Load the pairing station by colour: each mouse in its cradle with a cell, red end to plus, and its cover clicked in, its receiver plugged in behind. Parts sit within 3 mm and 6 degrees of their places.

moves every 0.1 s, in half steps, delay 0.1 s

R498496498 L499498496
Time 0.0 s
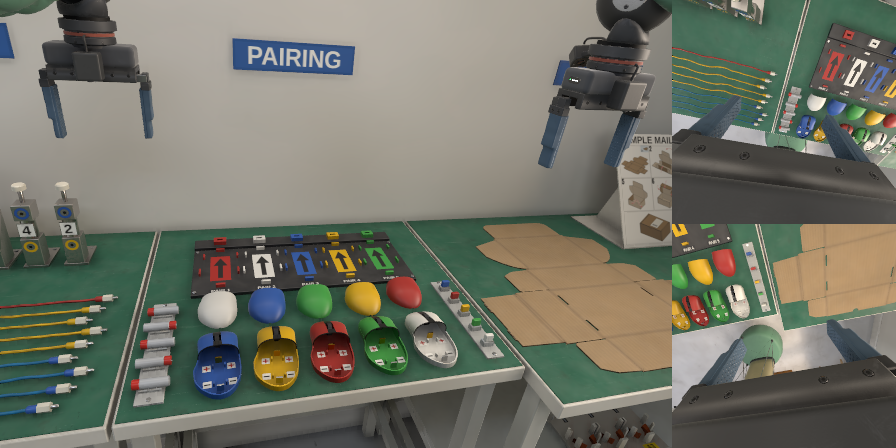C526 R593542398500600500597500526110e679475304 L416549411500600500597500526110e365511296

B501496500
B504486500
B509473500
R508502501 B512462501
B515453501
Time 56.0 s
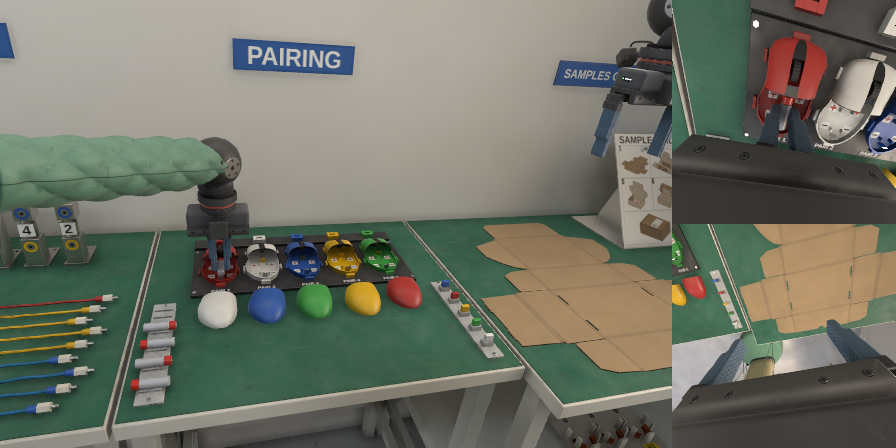C526 R624542418500600500597500526110e709476324 L452617429500600499597500523013e392539320

L498522498
L498514498
L498506498
L498500498
L498498498
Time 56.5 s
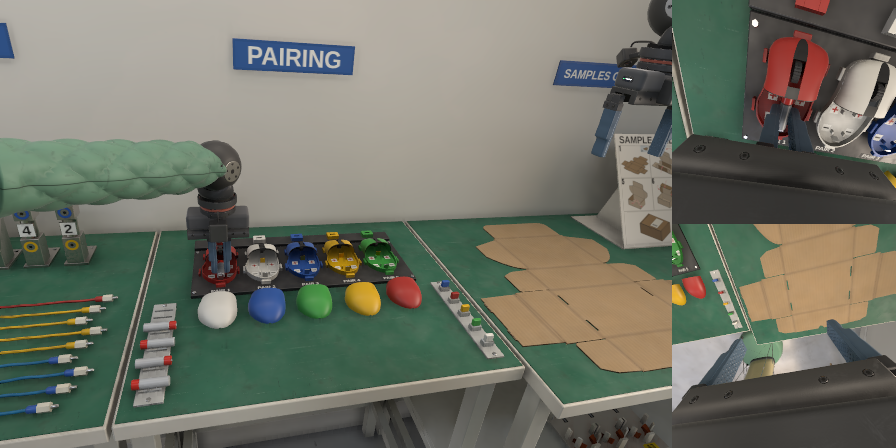C526 R624542418500600500597500526110e709476324 L452619429500600500597500523013e392540320

hold
hold
L498498498500500500512
hold
hold
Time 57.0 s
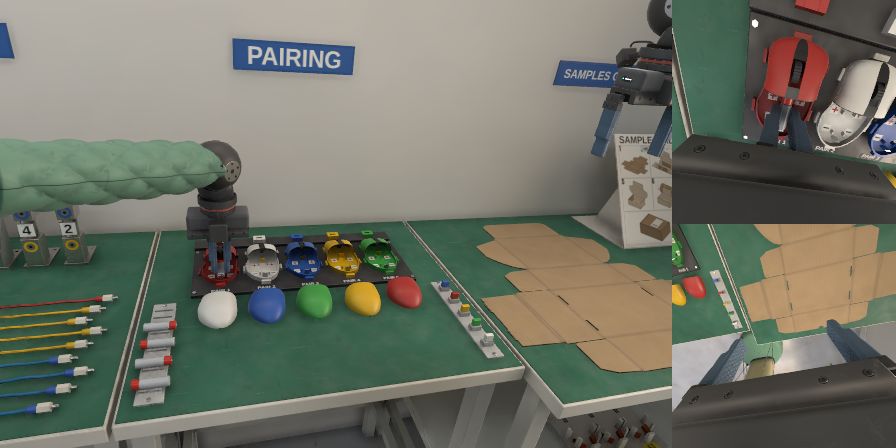C526 R624542418500600500597500526110e709476324 L452619429500600500597500523013e392540320

hold
L501486496
L499468496
L493454481500512500500
L484452457500534500500e480482471
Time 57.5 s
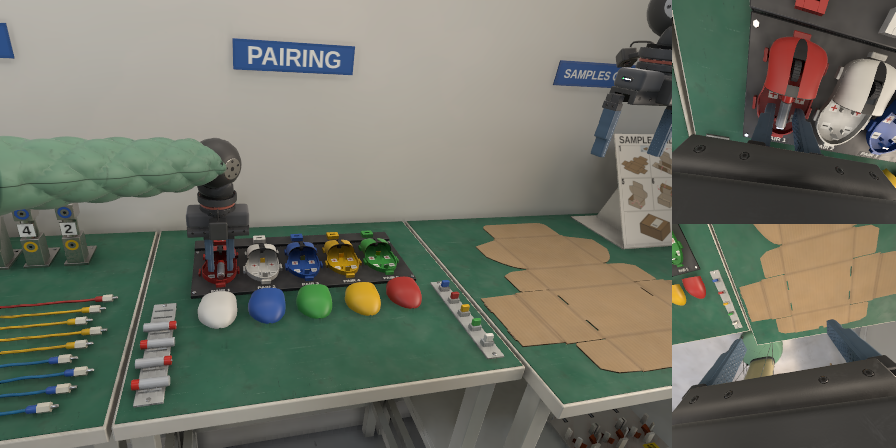C526 R624542418500600500597500526110e709476324 L452616429500600500597500523025e391539319

L476460432500560500500e465486450
L470476419500578498500e458500441
L466488414500590500500e457508437
L468496416500596500500e461514439
L470498417498598500500e463514438
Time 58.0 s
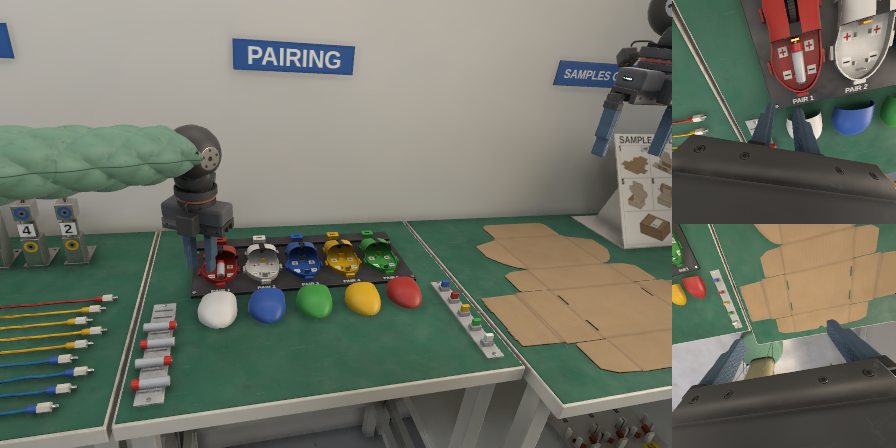C526 R624542418500600500597500526110e709475324 L446609413500600500595500470025e382536305

L469502410498596500500e463518434
L470508415500592500500e466514432
L471516421500590500500e471516439
L477524438500576500500
L487526464498542500500
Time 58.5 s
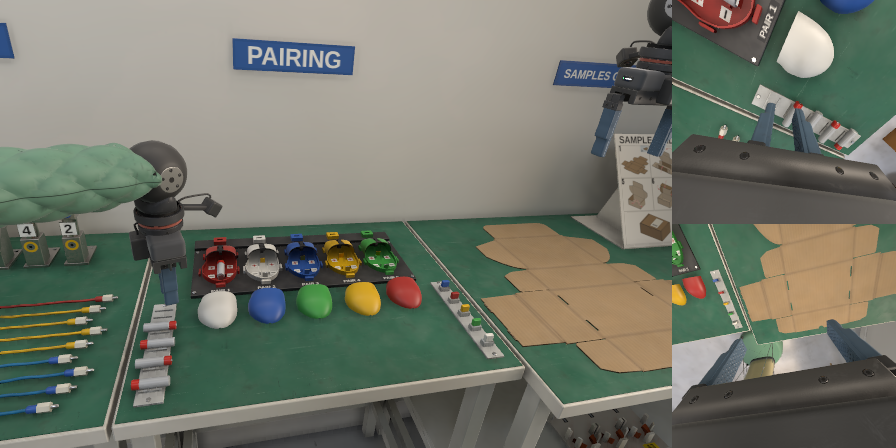C526 R624542418500600500597500526110e709475324 L439610392500600501541501409025e372539285

L494522485
L499510496
L500500498500500500500
hold
hold
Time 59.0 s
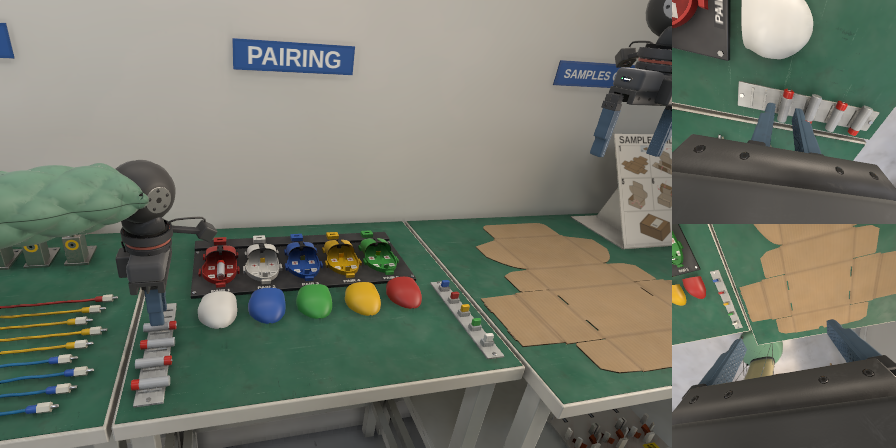C526 R624542418500600500597500526110e709475324 L437615387500600500523500403025e370541281

hold
L500510498
L503520496
L503526496
L500520498
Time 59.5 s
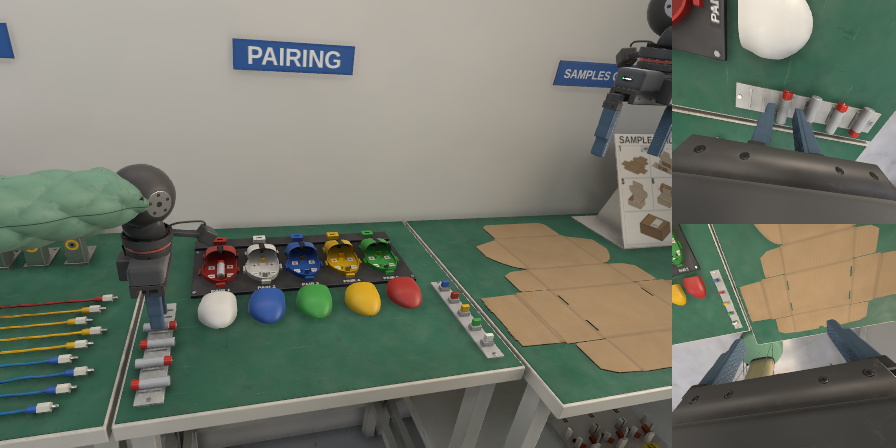C526 R624542418500600500597500526110e709475324 L437617387500600500523500403025e370542282

hold
L500500498
hold
hold
L500498498502500500475
hold
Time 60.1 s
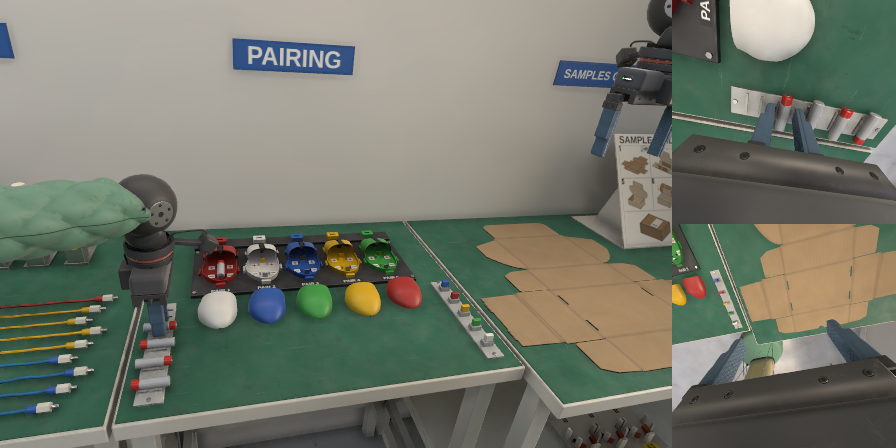C526 R624542418500600500597500526110e709475324 L438620387500600500523500403025e370543282

hold
hold
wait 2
L498494498
L498480498
L502462500500498500500e505484509
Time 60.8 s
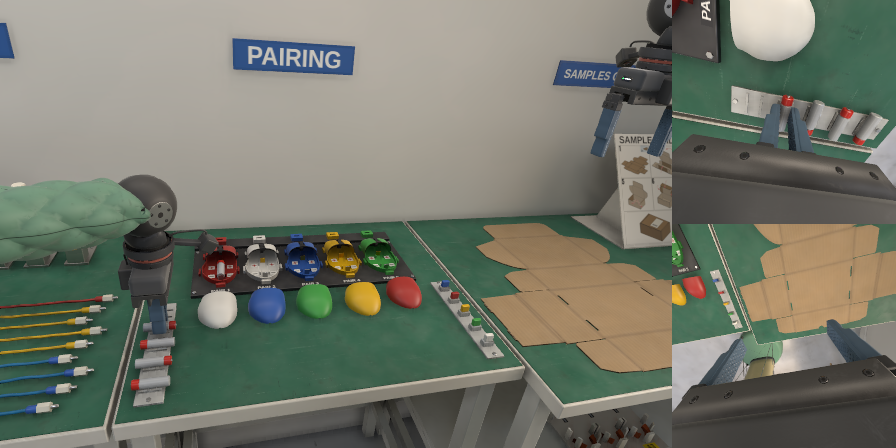C526 R624542418500600500597500526110e709475324 L438620387500600500523500403013e370543282

L514444514500494500500e512476526
L527438532500484500500e523474550
L547450562498458500500e536476580
L563474582498430500500e549482602
L570490589500412500500e558490612
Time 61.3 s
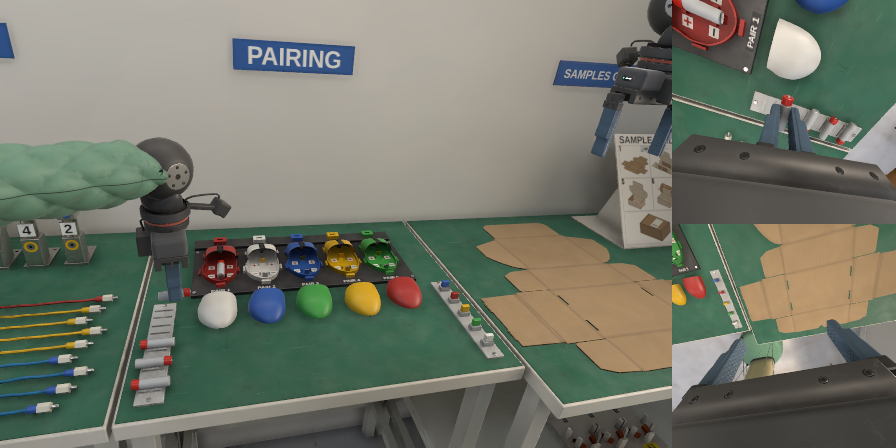C526 R624542417500600500597500526110e709475324 L444608396500600500543499410013e373538289

L568494587502408500500e559494604
L566496583502406500500e562494598
L563496580502408500500e565500595
L566498587502406500500e572502598
L566504587500414500500e577500594
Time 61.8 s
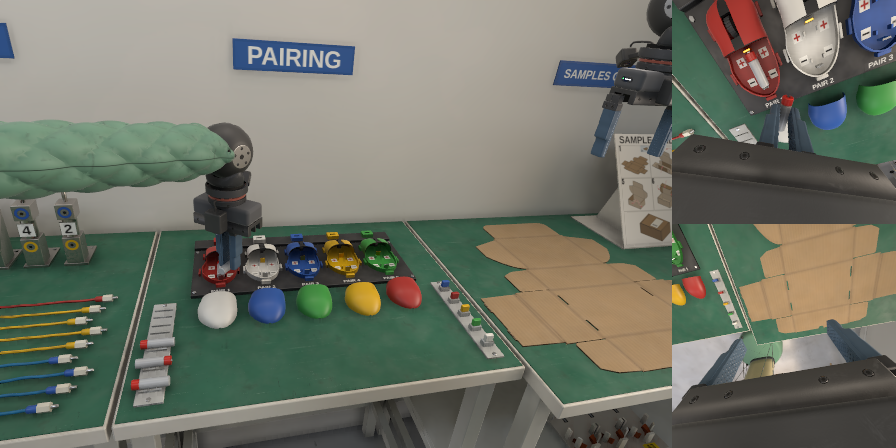C526 R624542418500600500597500526110e709476324 L461607418500600500595500469013e388534313

L559518578500422500500
L545526561502434500500
L525532532502460500500
L509526509502484498500
L498514498
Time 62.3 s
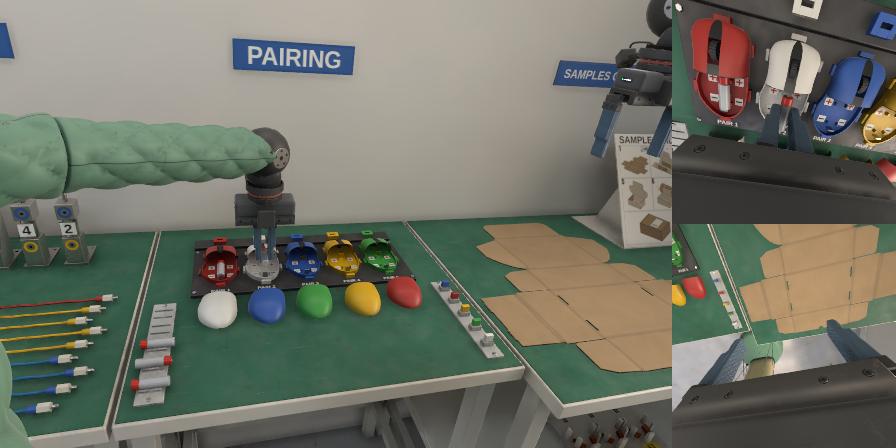C526 R624542418500600500597500526110e709475324 L473613434500600499597501523013e402536331

hold
L498496498
hold
hold
hold
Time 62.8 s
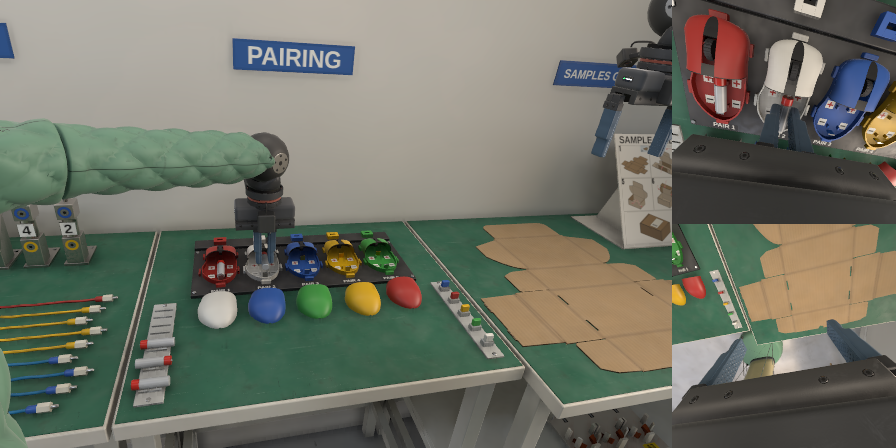C526 R624542418500600500597500526110e709475324 L473615434500600500597500523013e402537331

hold
L496496497
hold
L496498497
hold
hold
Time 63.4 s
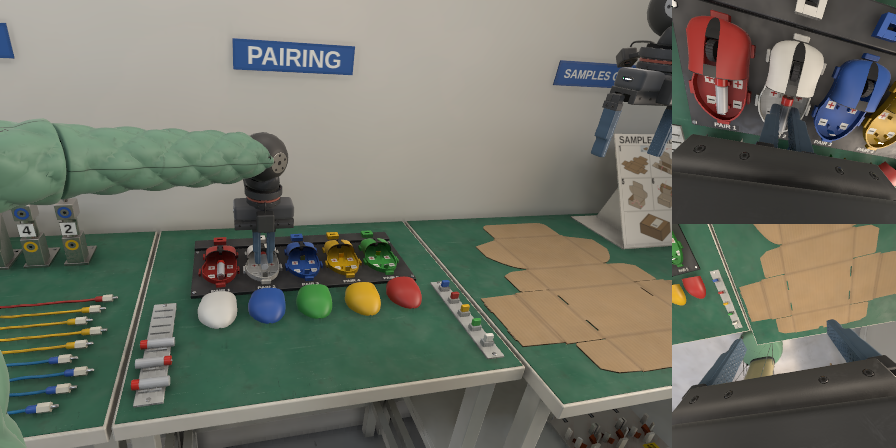C526 R624542418500600500597500526110e709475324 L473615434500600500597500523013e402537331

L498502498
L498510498
L498514498e512510514
L500516498
L500516498
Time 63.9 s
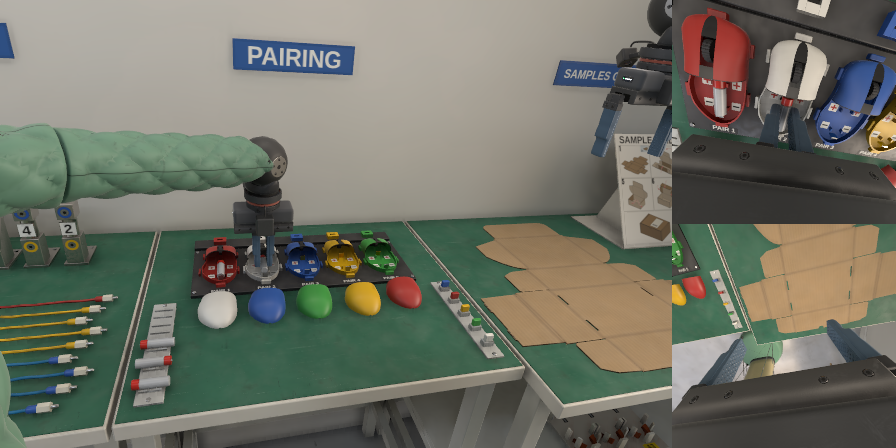C526 R624542418500600500597500526110e709475324 L472617434500600500597500523013e402538331

L499522496
L499520496
hold
L499506496
L499500496
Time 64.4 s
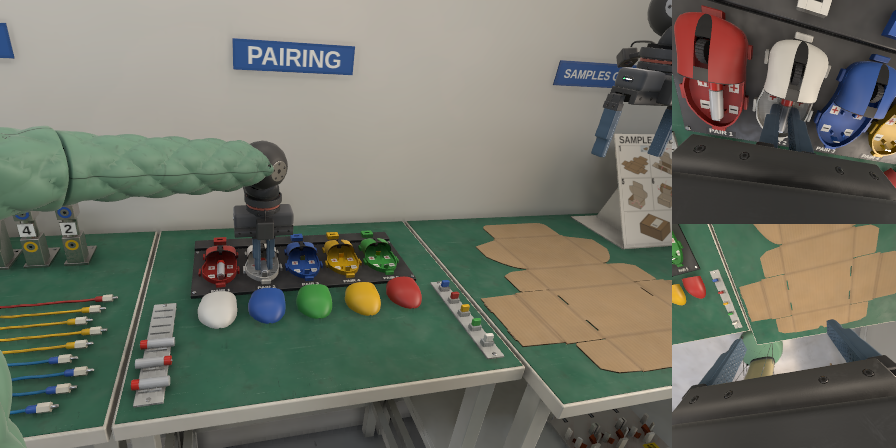C526 R624542418500600500597500526110e709475324 L473619434500600500597500523013e402539331

L499498496
hold
hold
L498498498500500500512
hold
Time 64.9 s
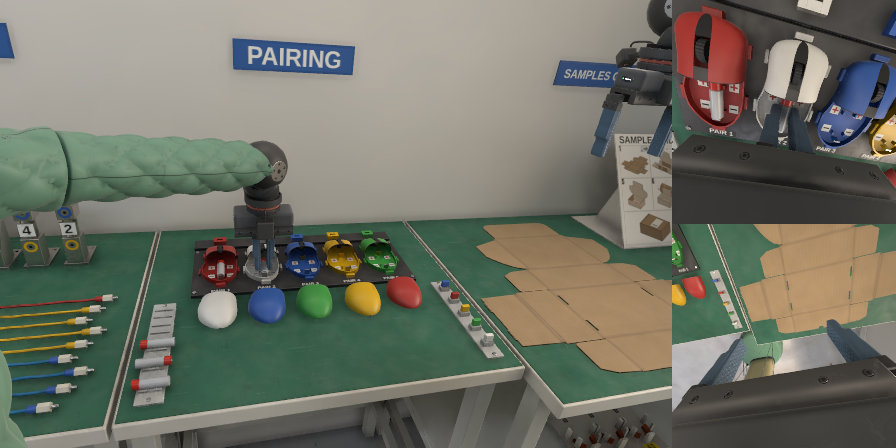C526 R624542418500600500597500526110e709475324 L473619434500600500597500523013e402539331

hold
hold
L499488496
L499472496
L491458482500494500500
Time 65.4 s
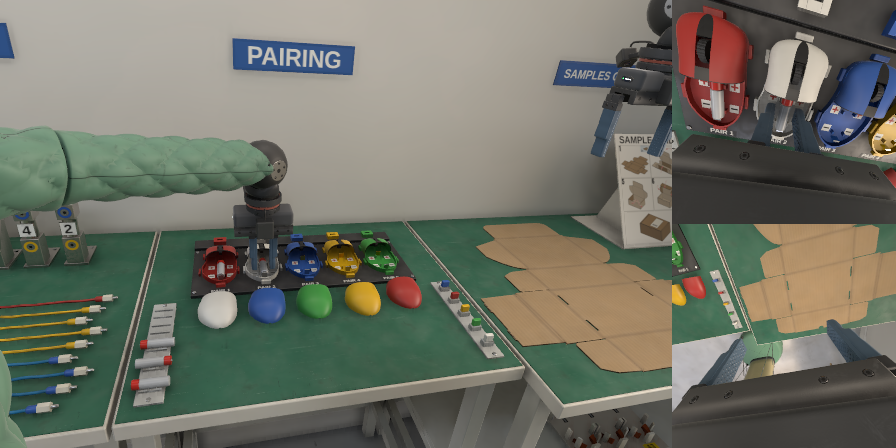C526 R624542418500600500597500526110e709475324 L472618434500600500597500523025e402539331

L476450458500482500500e480476475
L458458429500460500500e459476451
L447472409500436500500e445482433
L441488398498420500500e441492424
L441496398498412500500e441498420
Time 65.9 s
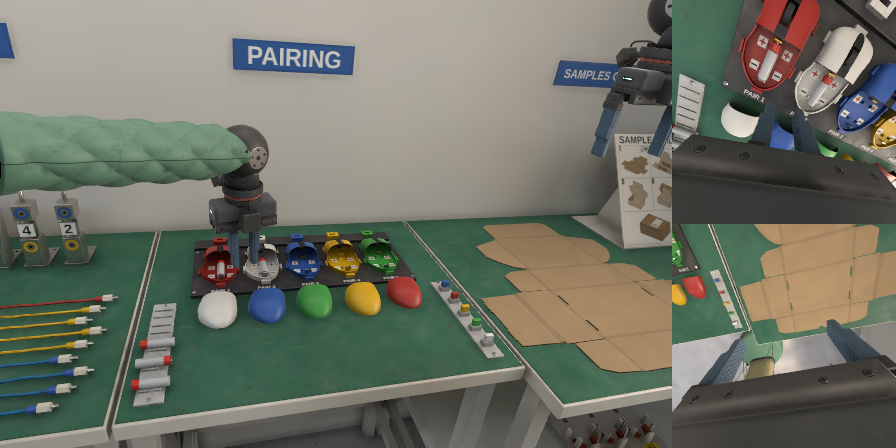C526 R624542418500600500597500526110e709475324 L464609419500600501584500554025e392532319

L440498400500408500500e444498417
L442500400500406500500e446500413
L442500400500410498500e451506412
L439500396498412498500e450510403
L442506402498420500500
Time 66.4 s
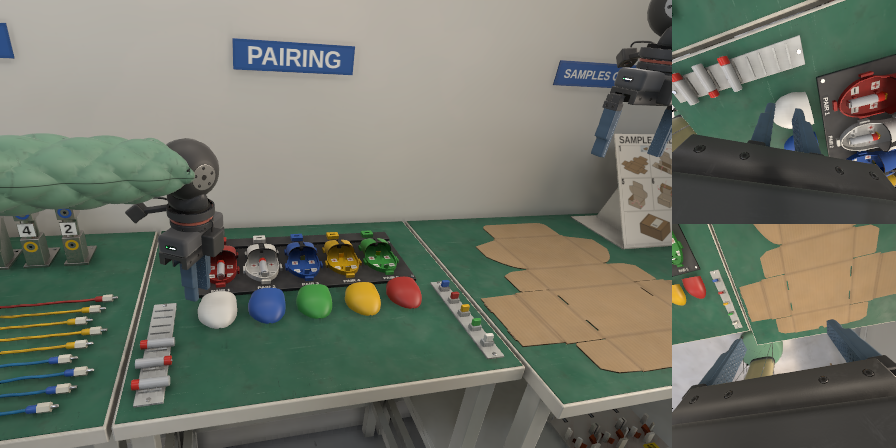C526 R624542418500600500597500526110e709476324 L451609396500600501528499596025e377531295

L449518411498432500500
L463526436500454500500
L479528464500476500500
L492520487
L499508496
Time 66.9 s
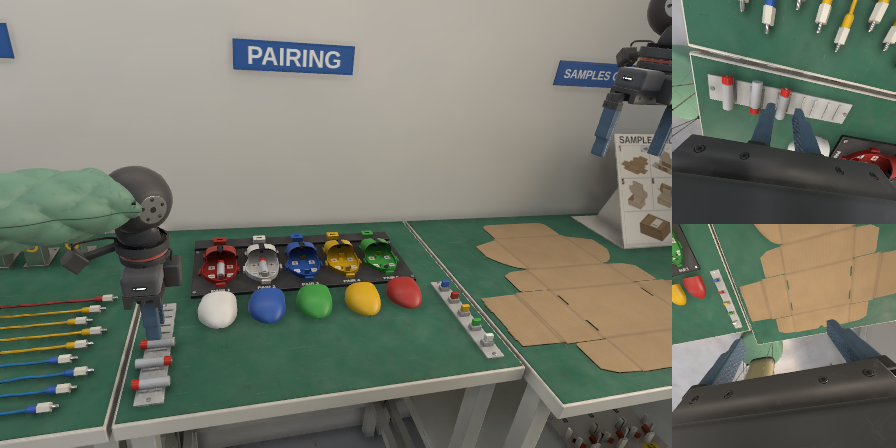C526 R624542418500600500597500526110e709475324 L440614377500600501477500597025e368535275

hold
L500496498500500500500
L500496498
L500504498
L503516496500498500500
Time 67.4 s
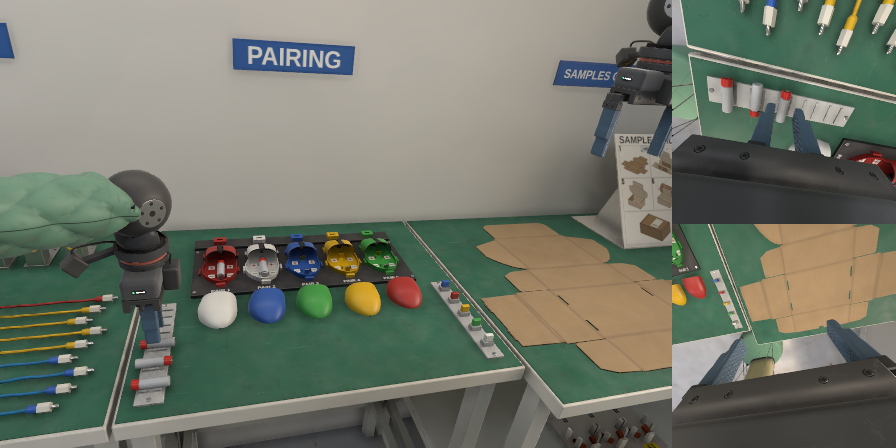C526 R624542418500600500597500526110e709475324 L439615377500600500477500597025e368536275

L503522496
L503522496e506504517
L500516498
L500506498
hold
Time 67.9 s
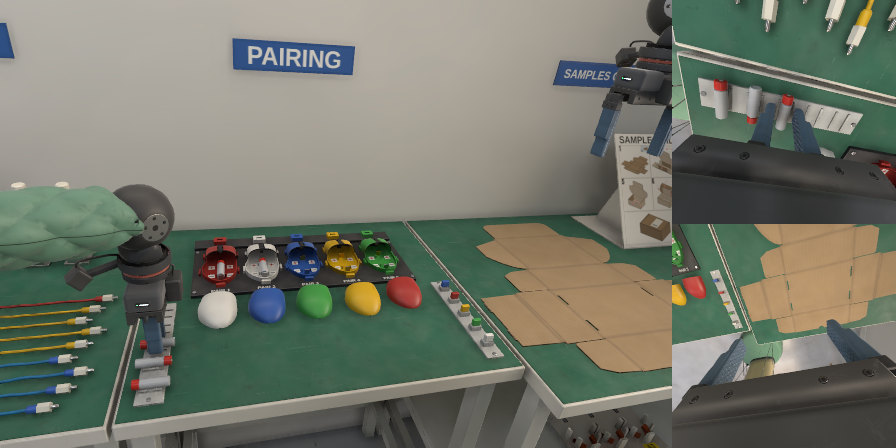C526 R624542418500600500597500526110e709475324 L440620377500600500476500597025e368537276

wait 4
L502498498
hold
hold
hold
L500496498500500500475
hold
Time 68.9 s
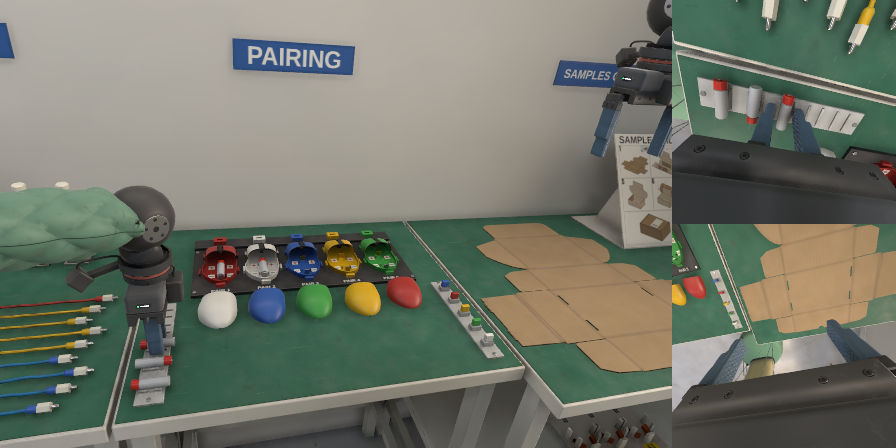C526 R624542418500600500597500526110e709475324 L440620377500600500476500597025e368537276

hold
hold
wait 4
L500488500
L500470498
L509450507500502500500
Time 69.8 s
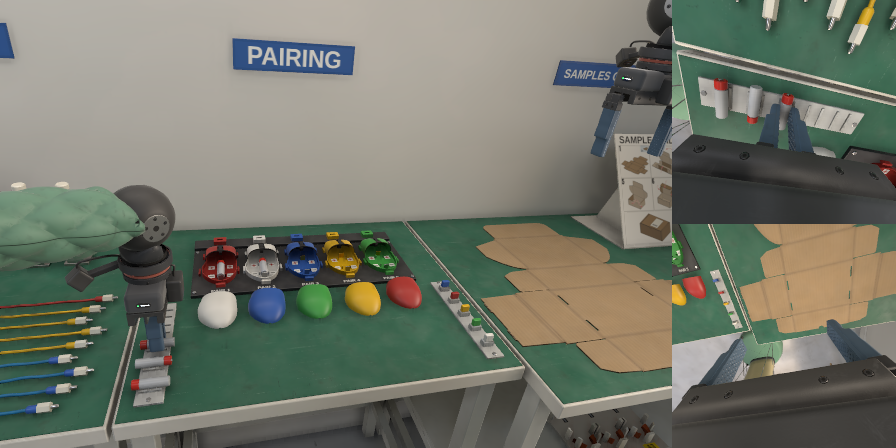C526 R624542418500600500597500526110e709475324 L440620377500600500476500597013e369537276

L523438524500506500500
L545446551500522502500e530470571
L569464577500544500500e547472606
L585482594500564500500e560482626
L588492598500576500500e566494627
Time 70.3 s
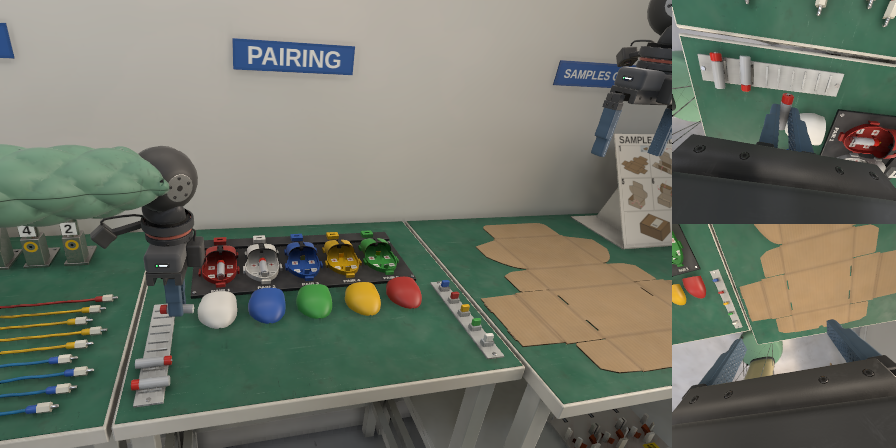C526 R624542417500600500597500526110e709475324 L448608387500600500492500600013e374531287

L585498596502582500500e571500622
L585496596502584500500
L585496594502586498500
L585498594500586498500e583514608
L586498598502584500500
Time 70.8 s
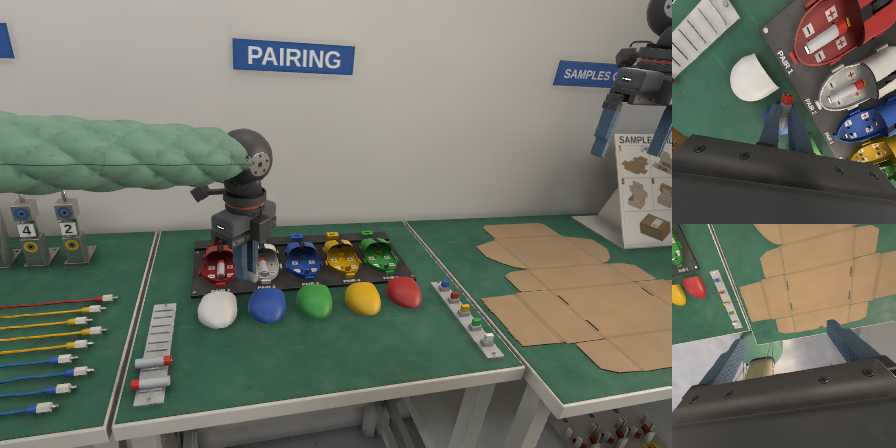C526 R624542418500600500597500526110e709475324 L470608412500600499559501581013e391530316

L586500598502578500500
L576508586502564500500
L562520572502550500500e580530575
L541530549502534500500e561526554
L521530523502518498500
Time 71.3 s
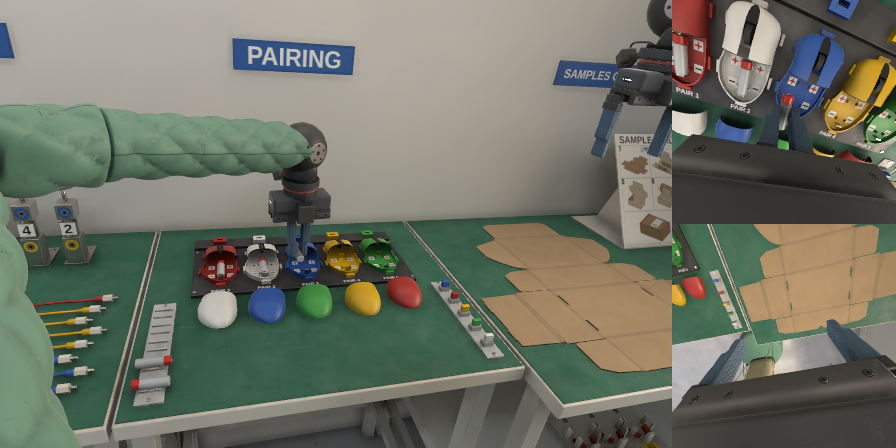C526 R624542418500600500597500526110e709475324 L491610436500600499595501531013e411534339

L503522505
L496508497
hold
hold
hold
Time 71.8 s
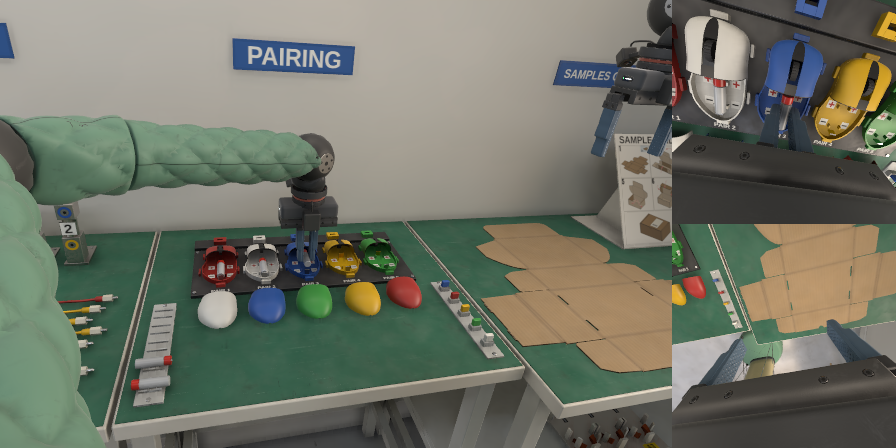C526 R624542418500600500597500526110e709475324 L494615439500600500597500523013e415537342

L499504496500502500500
L497510495
L497516495
L498516498
L498518500
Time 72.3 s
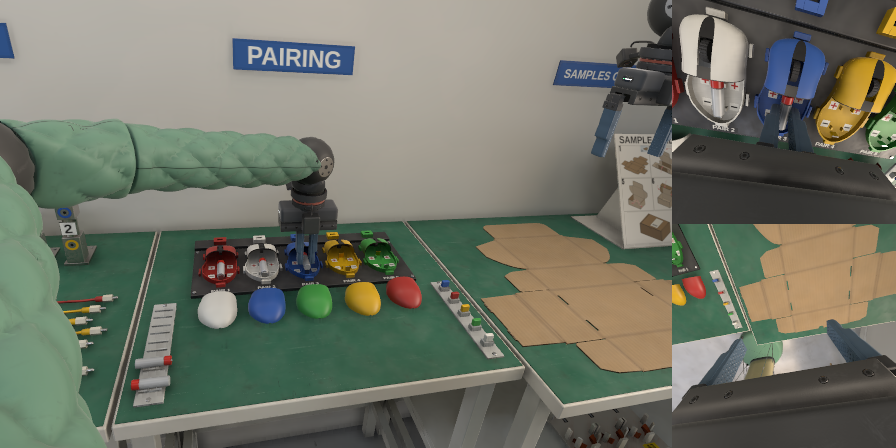C526 R624542418500600500597500526110e709475324 L494617438500600500598500522013e414538342

L498522498
L498520498
L498514498
L498508498
L498502498
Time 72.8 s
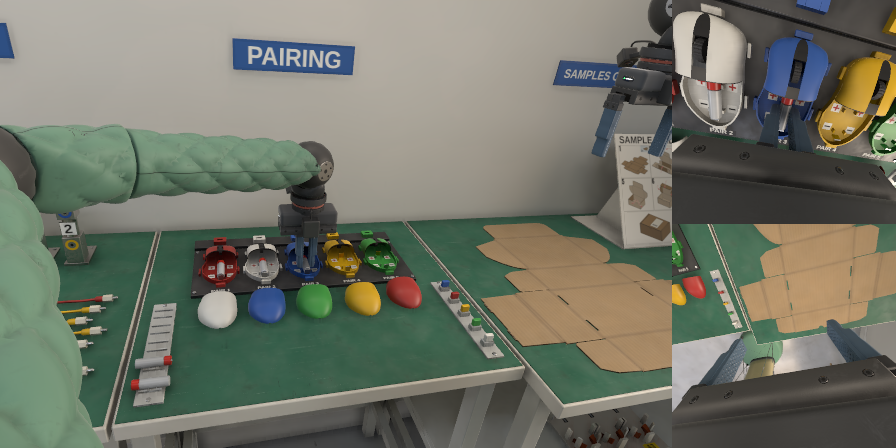C526 R624542418500600500597500526110e709475324 L494618439500600500597500522013e414539342

L498500498
hold
hold
L498500498500500500512
hold
